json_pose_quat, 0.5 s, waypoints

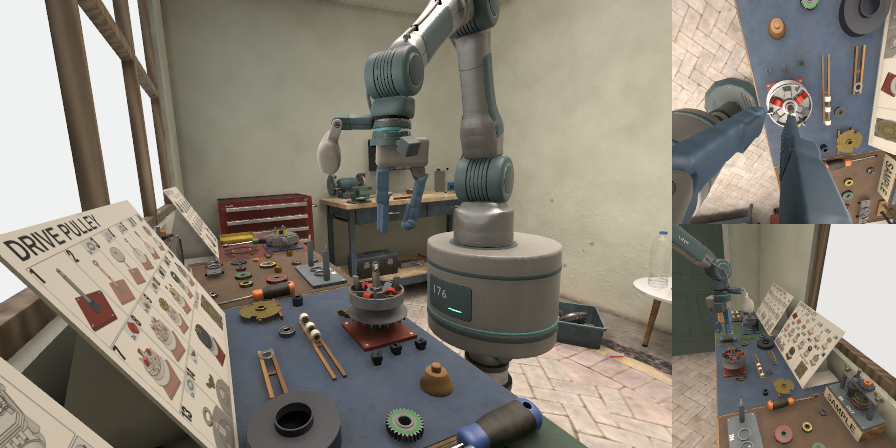R 459 148 202, 5 -4 -100, 85 -52 6, 25. Base. Camera 789 606 300, -44 -88 -16, -89 46 -5
{"arm": {"position": [0.459, 0.148, 0.202], "rotation": [0.029, 0.871, 0.490, 0.015], "gripper": 0.025}, "base": [0.000, 0.000, 0.000]}

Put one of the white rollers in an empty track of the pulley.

{"arm": {"position": [0.555, 0.108, 0.226], "rotation": [0.028, 0.820, 0.571, 0.015]}}
